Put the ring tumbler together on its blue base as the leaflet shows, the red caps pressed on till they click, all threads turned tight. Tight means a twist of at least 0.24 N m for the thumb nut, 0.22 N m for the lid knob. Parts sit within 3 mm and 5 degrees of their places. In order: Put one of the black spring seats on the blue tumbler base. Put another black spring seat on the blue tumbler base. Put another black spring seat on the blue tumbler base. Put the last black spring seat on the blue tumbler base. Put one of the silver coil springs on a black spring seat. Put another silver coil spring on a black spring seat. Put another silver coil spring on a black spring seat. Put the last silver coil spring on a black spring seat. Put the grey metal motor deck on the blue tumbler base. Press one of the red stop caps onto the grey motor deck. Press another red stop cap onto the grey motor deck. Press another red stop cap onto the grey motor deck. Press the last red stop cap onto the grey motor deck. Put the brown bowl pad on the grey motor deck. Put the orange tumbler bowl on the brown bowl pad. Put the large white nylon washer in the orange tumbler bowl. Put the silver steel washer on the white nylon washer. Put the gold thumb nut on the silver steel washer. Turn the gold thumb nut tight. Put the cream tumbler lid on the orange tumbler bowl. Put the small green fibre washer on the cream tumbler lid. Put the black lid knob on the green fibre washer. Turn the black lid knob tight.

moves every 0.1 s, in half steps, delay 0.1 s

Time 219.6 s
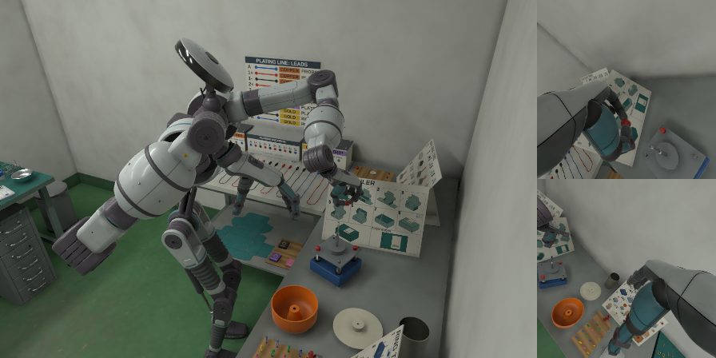C531 R493636449500600500599500489119t521486652i530630654m506630655e379651439 L566703545501600508407504464003t525459633i527427635m509444579e554619640

L471562408498512499500e501584417
L478586427498512499500e507634445
L484602447498512499500e504664467
L490610467498512499500e499668487
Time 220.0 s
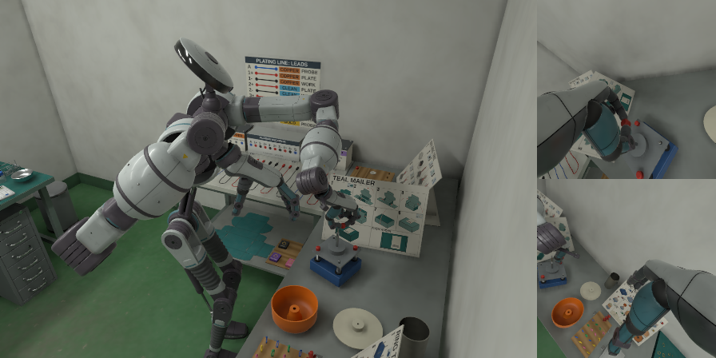C531 R493636449500600500599500489119t521486652i530630654m506630655e379652439 L561719529501600509404504472003t525459633i527427635m509444579e555642627

L495610482499510497500e491662503
L496606495499506497500e484650511
L498590499e479628515
L501572503e479602515
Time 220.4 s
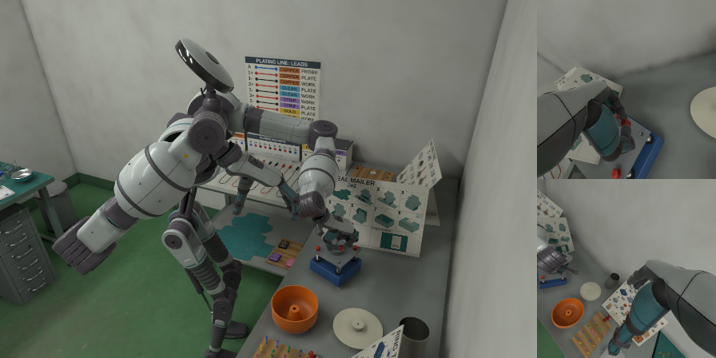C531 R493636449500600500599500489119t521486652i530630654m506630655e379651439 L560739526502600509403504476003t525459633i527427635m509444579e552672627

L501556503e485566512
L502530504
hold
hold
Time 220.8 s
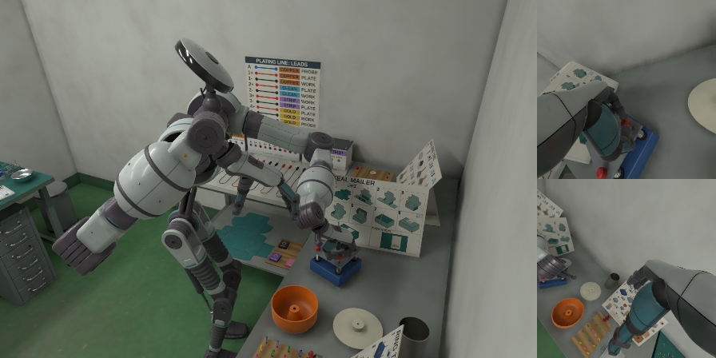C531 R493636449500600500599500489119t521486652i530630654m506630655e379652439 L560746526503600509403505476003t525459633i527427635m509444579e550680628

hold
hold
hold
L501510503498502499500
L501518503t500492497i501509495
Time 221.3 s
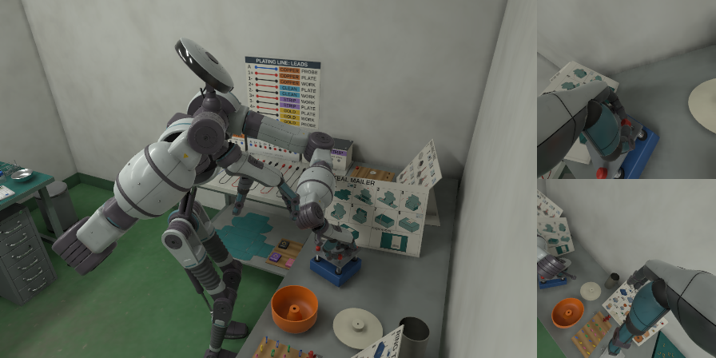C531 R493636449500600500599500489119t521486652i530630654m506630655e379652439 L560747526503600508403505477003t525459633i527427635m509444579e550681629

L501520503e496520507
L500514500e493526503
L500516500e491530503
L500516500e489530502
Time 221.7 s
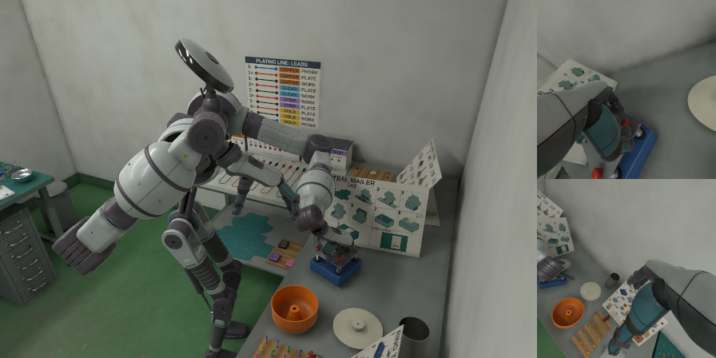C531 R493636449500600500599500489119t521486652i530630654m506630655e379652439 L560751527503600508403505477003t525459633i527427635m509444579e549686630

hold
hold
L500500500
hold
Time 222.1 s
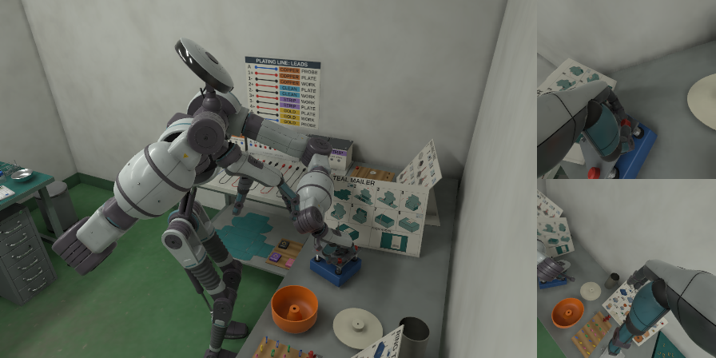C531 R493636449500600500599500489119t521486652i530630654m506630655e379652439 L560752527503600508403505477003t524459633i527427634m509444579e548688630

Lt501489496i502511494
Lt502483493i503516491m500500501
L500502500t503481491i504518489
L500506500t503480491i504519489
L500510500m500500499
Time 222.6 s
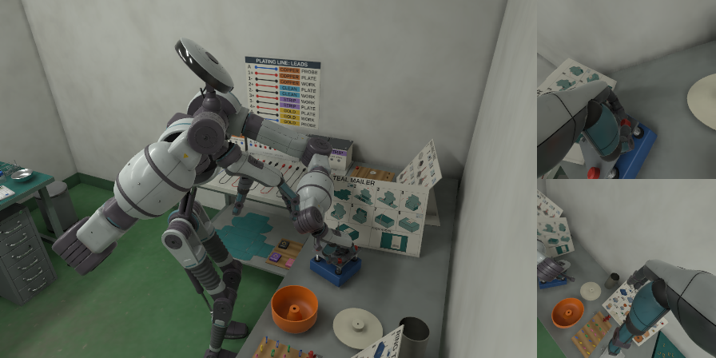C531 R493636449500600500599500489119t521486652i530630654m506630655e379652439 L560752527503600508403505477003t524459633i527427634m509444579e548688630

L500514500
L500518500
L502518501
L502520501
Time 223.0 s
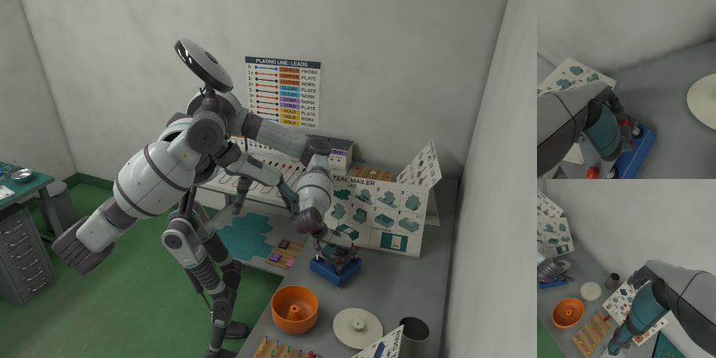C531 R493636450500600500599500489119t521486652i530630654m506630655e379651439 L560753527504600507403505477003t524459632i527427634m509444578e547688630

Lt503479490i504519490
L502518501
L502510501
L502502501
L502496501
L502490501
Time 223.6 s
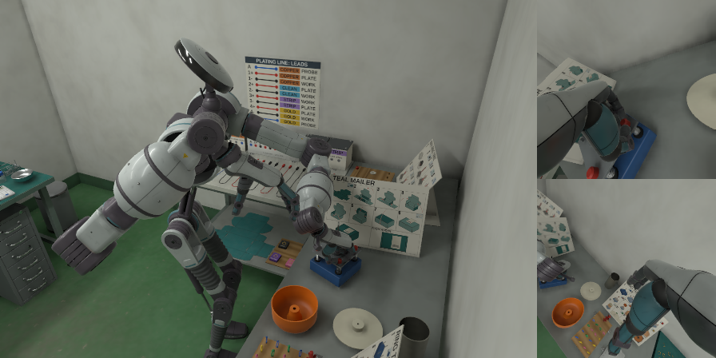C531 R493636449500600500599500489119t521486652i530630654m506630655e379652439 L560752527503600507403505477002t524458633i527427635m509444578e548688630

hold
hold
hold
hold
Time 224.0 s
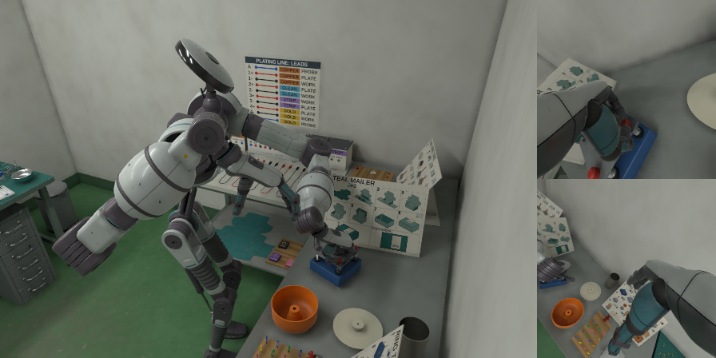C531 R493636449500600500599500489119t521486652i530630654m506630655e379652439 L560752527503600508403505477002t524459633i527427635m509444578e548688630

L500492500t502484492i503515492
L500490500t501494498i501505498
Lt500501500i500500499
L502490501i500499500
Lt500500499i500499499
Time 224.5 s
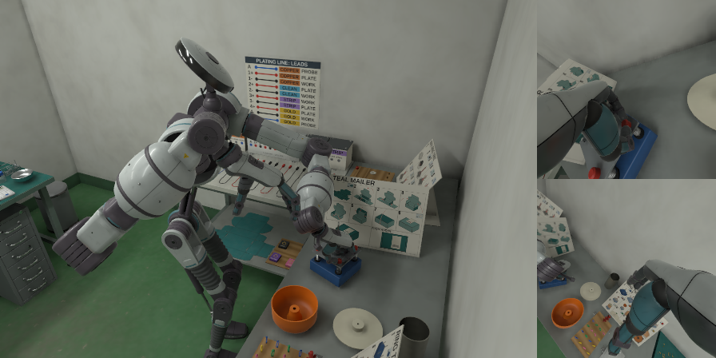C531 R493636449500600500599500489119t521486652i530630654m506630655e379652439 L560751527503600508403505477005t524461634i527426636m509444578e548688630

L499496502t500500499
Lt500502499i499497500
Lt500506500i499493500m500501504
Lt500505500i499493500m500500507
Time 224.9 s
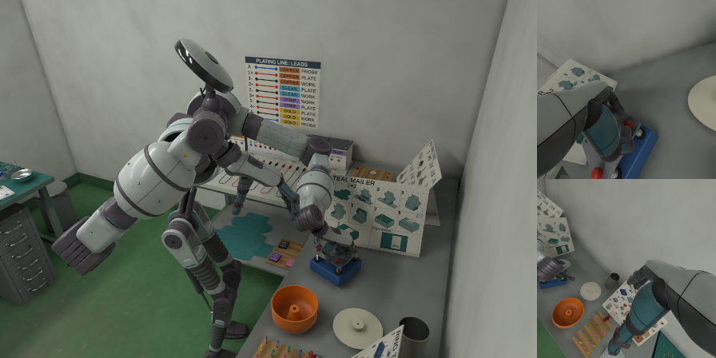C531 R493636449500600500599500489119t521486652i530630654m506630655e379652439 L560750527503600508403505477007t524462633i526424635m509444578e548688630

Lm500499509
Lm500500508
L500492500i500499500m500501506
L500474500m500501505
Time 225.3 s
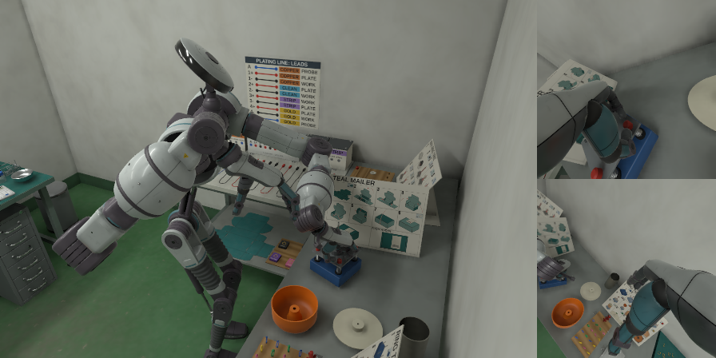C531 R493636449500600500599500489119t521486652i530630654m506630655e379652439 L560750527503600508403505477014t524466633i526418635m509444588e548688630

L500450500e510470499
L500430500e519436496
L502410501500498500500e525418495
L504396505500494500500e522420495
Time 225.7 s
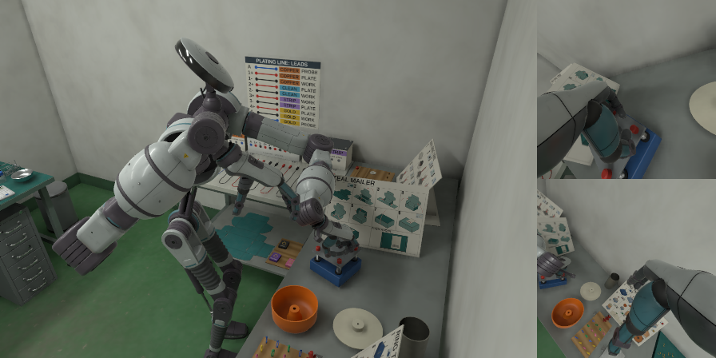C531 R493636449500600500599500489119t521486652i530630654m506630655e379651439 L560739527504600507403505477014t524466633i526418635m509445592e551677630

L509390513501492503500e523402501
L518390524502490501500e523366508
L530396538502490501500e521344523
L540410556501490503500e515342543
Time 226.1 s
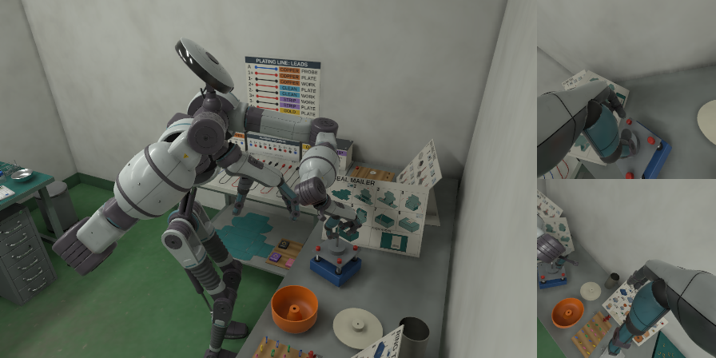C531 R493636449500600500599500489119t521486652i530630654m506630655e379652439 L563717530503600507404505471014t524466633i526418635m509445592e556652632

L551430573501488503500e507350559
L559450586501488503500e499368568
L566468593501490503500e497414579
L570486595501490503500e501464587
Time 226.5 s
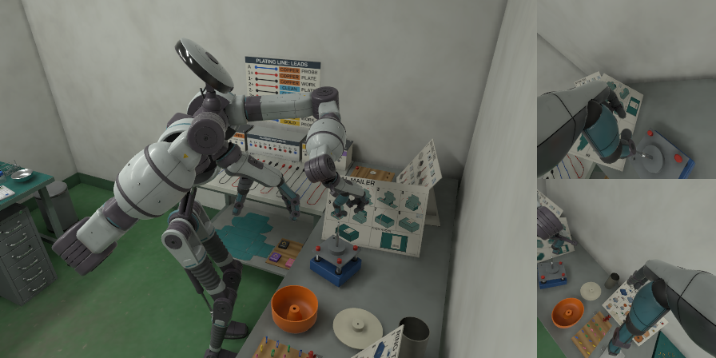C531 R493636449500600500599500489119t521486652i530630654m506630655e379651439 L573704545502600508407505464014t524466633i526418635m509445592e556627646

L567500595501490503500e503494588
L564506596502488501500e500502588
L560506598500488500500e496500588
L556508602500490500500e492502590
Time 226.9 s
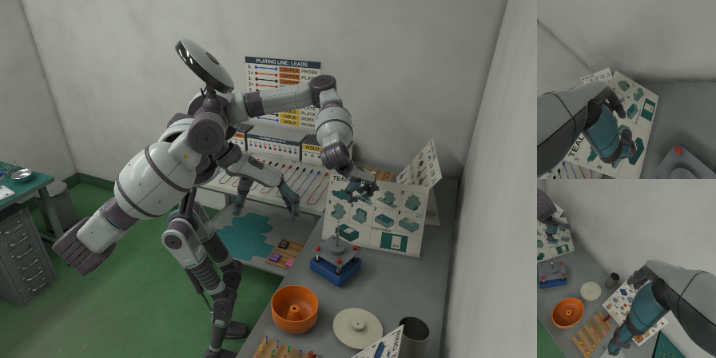C531 R493636449500600500599500489119t521486652i530630654m506630655e379652439 L586704565500600508410504457014t524466633i526418635m509445592e556626664

L548510607500490500500e490504589
L545508607500490500500e486502588
L541510607502490501500e483504586
L538510608502490501500e480504587
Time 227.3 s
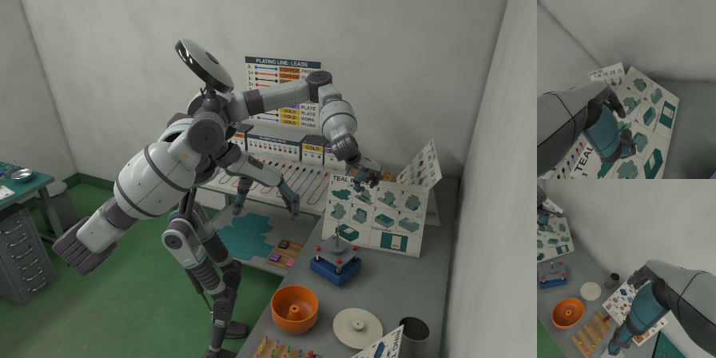C531 R493636449500600500599500489119t521486652i530630654m506630655e379652439 L596706586499600508413503451014t524466633i526418635m509445592e554627682

L534508610500488500500e475504586
L530512612500488500500e474506585
L530506612500490500500e470502580
L527512613501490503500e467506581
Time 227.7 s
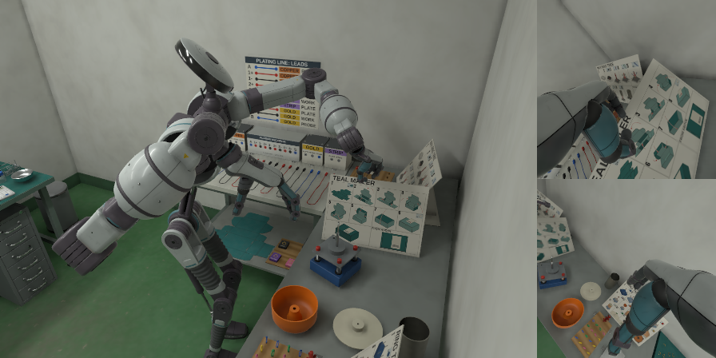C531 R493636449500600500599500489119t521486652i530630654m506630655e379652439 L603708609498600507417503445014t524466633i526418635m509445592e548628700

L526508612500490500500e465504577
L523510612500490500500e462506578
L522510614502490501500e461510575
L522506614502490501500e458508573
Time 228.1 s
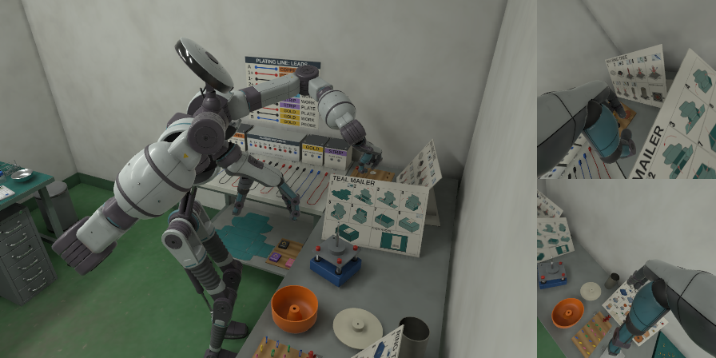C531 R493636449500600500599500489119t521486652i530630654m506630655e379652439 L608710632497600507421502439014t524466633i526418635m509445592e540629716

L520508613500490500500e456508569
L517508613500488500500e454518568
L516510615500488500500
L515510614500490500500
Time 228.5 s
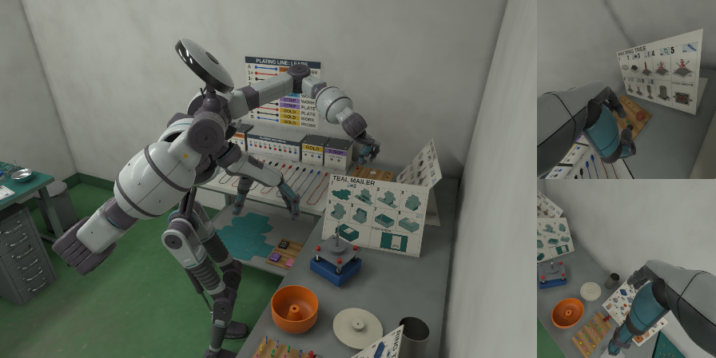C531 R493636449500600500599500489119t521486652i530630654m506630655e379652439 L612711656496600507426501433014t524466633i526418635m509445592e531632730

L515510614500490500500
L515508614500490500500e453506551
L516510615502490501500e457506544
L516508612502490501500e456502543
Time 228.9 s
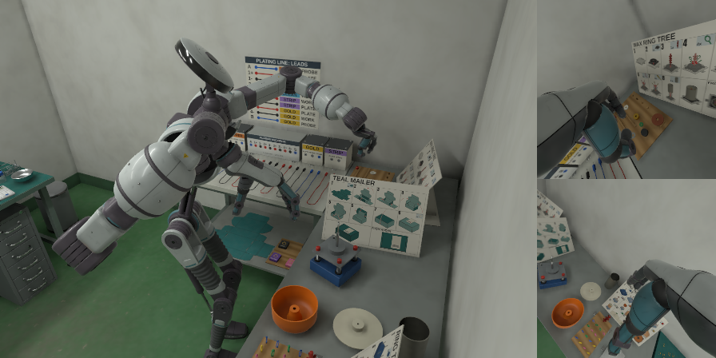C531 R493636450500600500599500489119t521486652i530630654m506630655e379652439 L615713679494600506431501428014t524466633i526418635m509445592e521635741

L515512614500488500500e458510540
L516506615501488498500e460510536
L514510616500490500500e462510533
L515510614500490500500e464508529
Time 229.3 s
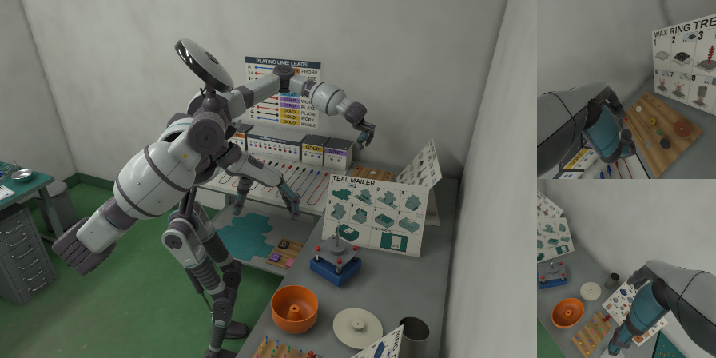C531 R493636449500600500599500489119t521486652i530630654m506630655e379652439 L618715700494600506436501423014t524466633i526418635m509445592e515636747

L515510614500490500500e467508526
L515516614502490501500e473510520
L514526611502490501500e480514516
L515536607501490498500e485516512
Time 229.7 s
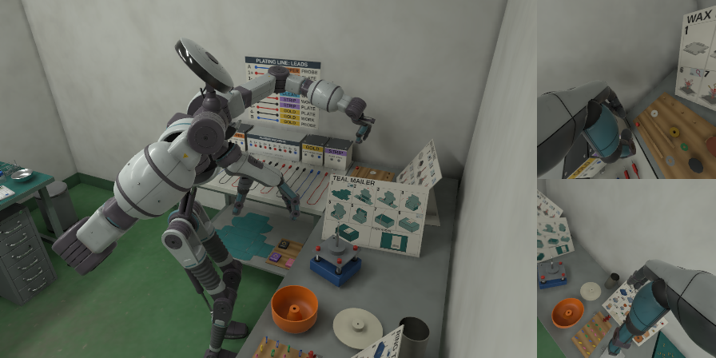C531 R493636449500600500599500489119t521486652i530630654m506630655e379652439 L621718726492599505442500418014t524466633i526418635m509445592e508638752

L513554599501490498500e490520508
L513568587501490498500e500522500
L510588570500490500500e512530493
L509600553501490498500e520534487
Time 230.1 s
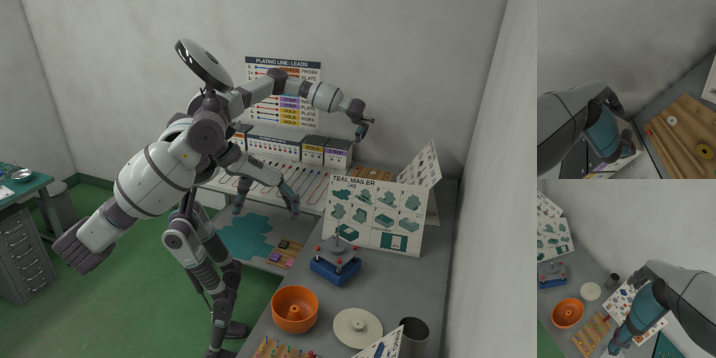C531 R493636450500600500599500489119t521486652i530630654m506630655e379652439 L623730746491599505448499414014t524466633i526418635m509445592e508643753

L506608535501490498500e526538481
L504608519501490498500e530540476
L502602508501492498500e531540475
L502592501e527536477
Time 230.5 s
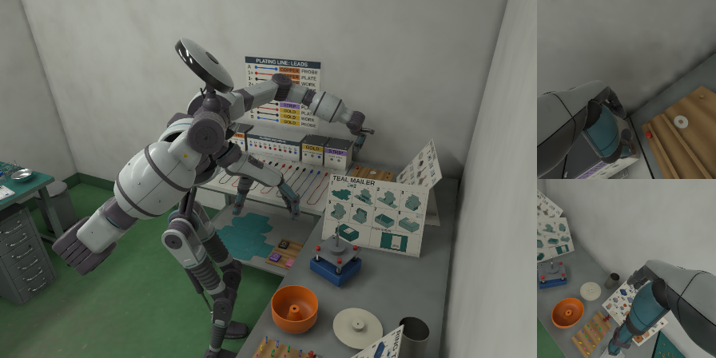C531 R493636450500600500599500489119t521486652i530630654m506630655e379651439 L624751753490599504455499411014t524466633i526418635m509445592e513651748

L501576498
L499558497
L499538497
hold
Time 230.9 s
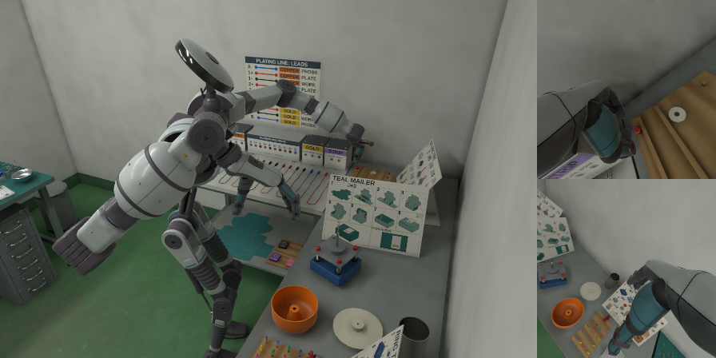C531 R493636449500600500599500489119t521486652i530630654m506630655e379652439 L624765753491599504455500410014t524466633i526418635m509445592e516657745

L500504500
hold
hold
hold
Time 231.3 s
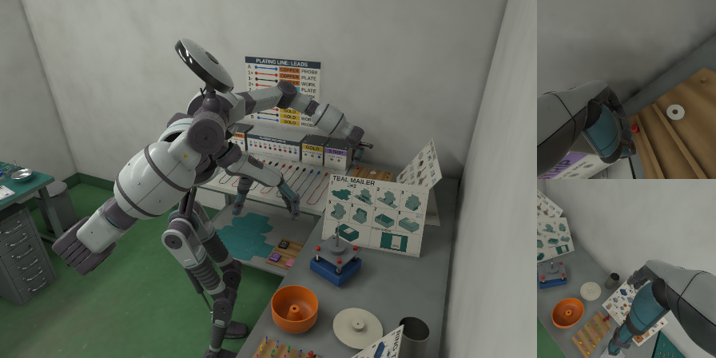C531 R493636449500600500599500489119t521486652i530630654m506630655e379652439 L624767753491599504455500411014t524466633i526418635m509445592e516657745

L500512500
L503522499
L501530498
L502530501
L500532500
